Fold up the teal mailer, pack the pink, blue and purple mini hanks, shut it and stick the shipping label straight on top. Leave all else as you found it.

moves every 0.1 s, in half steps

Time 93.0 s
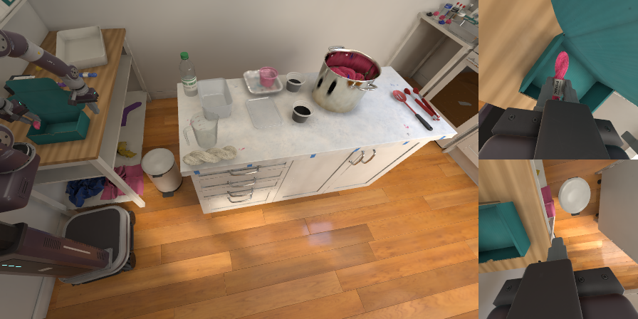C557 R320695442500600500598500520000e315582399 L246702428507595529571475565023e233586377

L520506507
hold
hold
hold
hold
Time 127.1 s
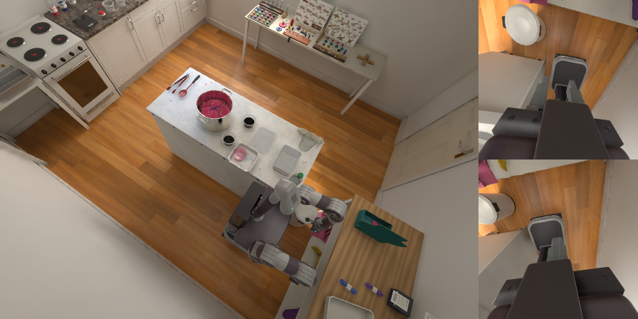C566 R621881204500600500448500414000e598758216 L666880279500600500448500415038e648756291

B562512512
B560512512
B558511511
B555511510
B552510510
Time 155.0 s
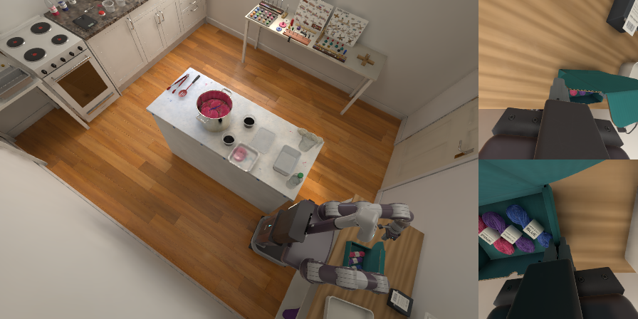C566 R733896198503600499463500407009e694780204 L785865258505592461459466415000e736761288

L498498499
hold
hold
L499498497
L502498496
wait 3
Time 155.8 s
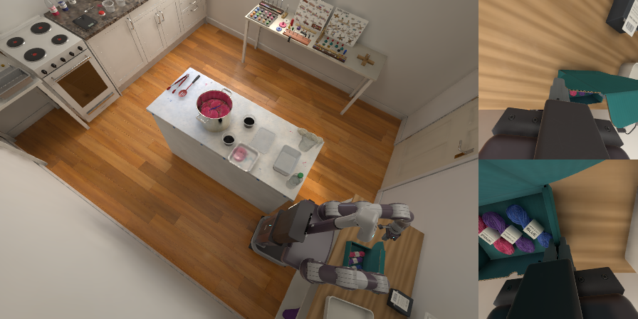C566 R733896198503600498463500407009e694780204 L786865258506592461459466415000e736761288

L488498488
L478498480
L475498483
L471500492497502503500
L462502497492502503500
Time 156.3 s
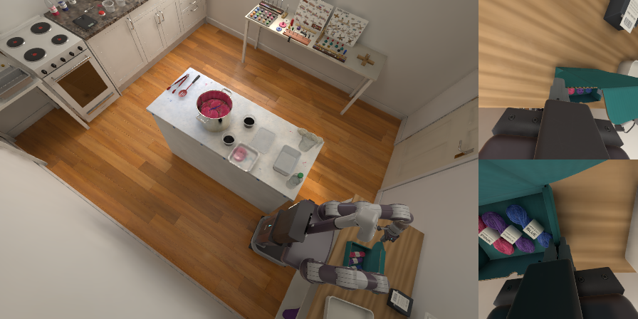C566 R733896198503600498462500407009e694780204 L781865256505592460458466416000e734759287

L455504498491502505500
L449504493489504506500
L448502484483504508500
L451502477481506509500
L456502470479506508500
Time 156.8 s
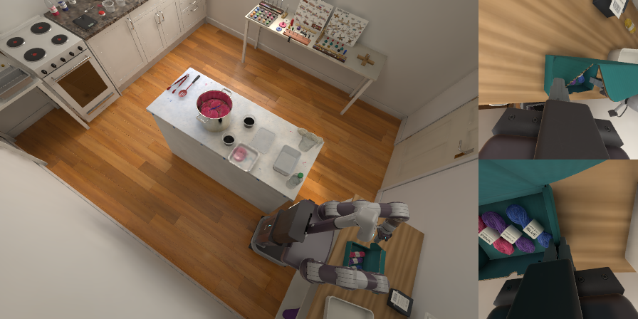C566 R733896198503600498462500407009e694780204 L769865253499586449458453422000e732757289

L465500465479504508500
L473500462479504508500
L481500459482506507500
L490500463487504505500
L499500493497500501500
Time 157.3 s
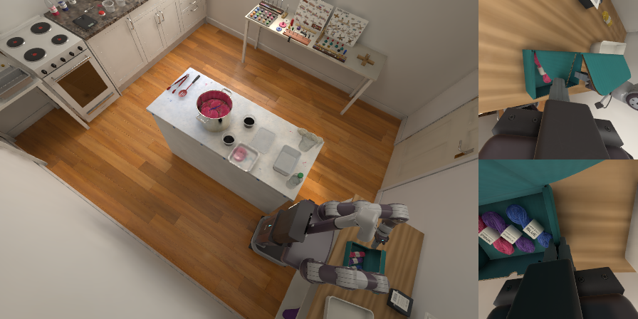C566 R733896198503600498462500407009e694780204 L763866244492577436459439432000e734761287

L505500528507498499500
R497504501 L519498552510498498500
R497500501500498500517 L532498557509498495500
R497494501 L541498552511498496500
R497482501503498499505 L537500544516496494500
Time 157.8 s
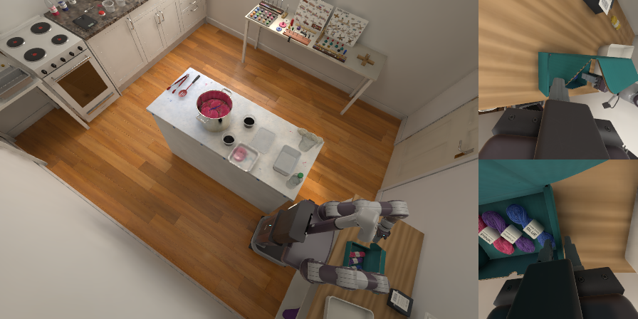C566 R733896198503600498463500407026e694779204 L769866255495581441458445428000e735760293

R498458499 L501512542530492487500
R497436492503500499485 L464524539545490482510
R489434460510498487500 L445532526547490481509
R484442426520496474481 L442538508542490483515
R488448412522498470500 L442546477533492488500e484504432
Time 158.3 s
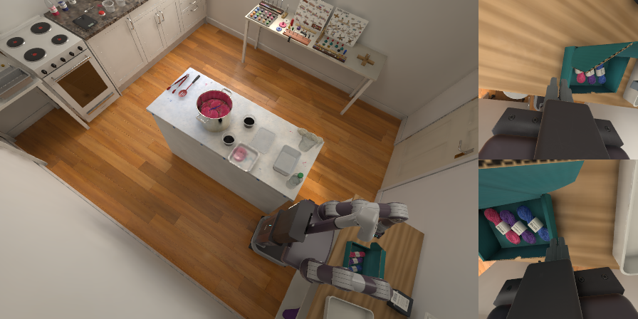C566 R732881190514599507465512407002e685768197 L762873263511595471460478411013e727755286

R501450418519498471495 L444554454527494492527
R534452436515496480500 L445562450524496495500
R564454453512496488500 L453562458517496496496
R575458467509498493500 L473560477508498497500
R574462475506498496500 L490558493
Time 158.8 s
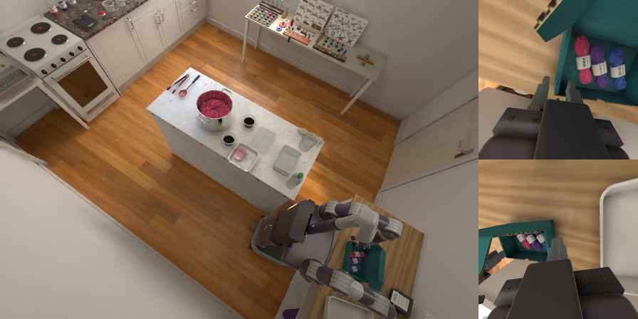C566 R743869174530593522471531410000e681768186 L750890252516598490463497407036e722767269

R551474487503498497500 L497542501
R527486494503500497500 L497522501
R508492497 L497506501
hold
hold
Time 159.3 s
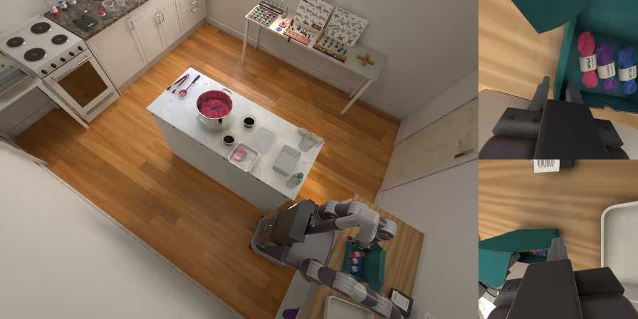C566 R751865171531592525471534410000e684770184 L750896252517598490462497407036e721773269

L500500500
hold
R499498502
R499498502 L499498502
R501498503
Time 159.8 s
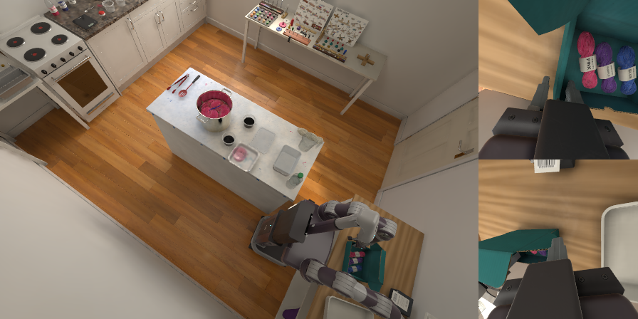C566 R751865171531592525471534410000e684770184 L750896252517598490462497407036e721773269

hold
L499500502
R497498501
hold
L497498501503500499464
L497498501505502498500
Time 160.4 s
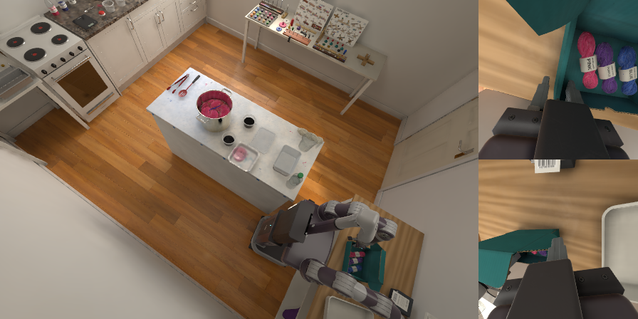C566 R751865172531592525471534410000e684770184 L750896252517598491462498407021e721773269

R498498506 L497502501505502498500
R498498514500502500500 L499508502
R495498522 L499510502
R490500524503502499500
R482502527505500498500 L499512502
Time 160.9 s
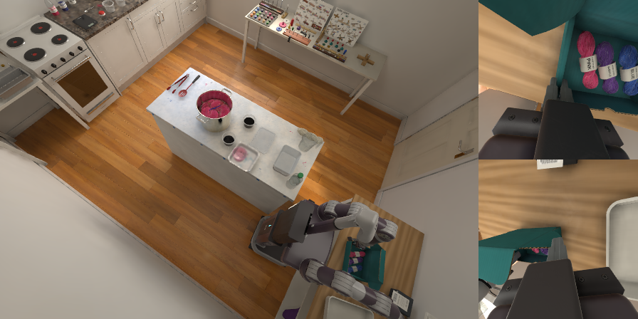C566 R749865175532591525470535411000e683769186 L750896252518598493462500407009e722773268

R471502531508498497500
R469502537510496498500
R473502543515496496500
R479504550518496493500
R486504553521496492500
